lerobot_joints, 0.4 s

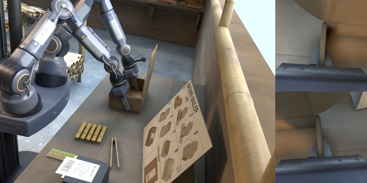R joints -74 69 -51 100 35 22 17, 482 63 24, 45 -2 -89, -6 -100 -1, 10. L joints -1 30 -21 116 12 4 -34, 492 297 22, 46 -3 -89, -6 -100 0, 9. Torso joints 441. Base. Camera 605 -1067 691, -7 89 -45, 98 15 13
{"right_j1.pos": -74.2, "right_j2.pos": 69.2, "right_j3.pos": -50.7, "right_j4.pos": 100.3, "right_j5.pos": 34.8, "right_j6.pos": 22.1, "right_j7.pos": 17.4, "right_grip.pos": 9, "left_j1.pos": -1.4, "left_j2.pos": 29.8, "left_j3.pos": -20.8, "left_j4.pos": 116.3, "left_j5.pos": 12.2, "left_j6.pos": 4.3, "left_j7.pos": -34.0, "left_grip.pos": 8, "t1.pos": 441.1, "forward.pos": 0.0, "left.pos": 0.0, "turn_left.pos": 0.0}

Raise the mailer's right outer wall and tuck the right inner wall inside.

{"right_j1.pos": -75.9, "right_j2.pos": 71.0, "right_j3.pos": -52.5, "right_j4.pos": 99.8, "right_j5.pos": 34.1, "right_j6.pos": 23.1, "right_j7.pos": 18.8, "right_grip.pos": 7, "left_j1.pos": -1.4, "left_j2.pos": 30.2, "left_j3.pos": -21.0, "left_j4.pos": 116.1, "left_j5.pos": 12.2, "left_j6.pos": 4.1, "left_j7.pos": -34.0, "left_grip.pos": 6, "t1.pos": 440.9, "forward.pos": -0.1, "left.pos": 0.0, "turn_left.pos": 0.0}
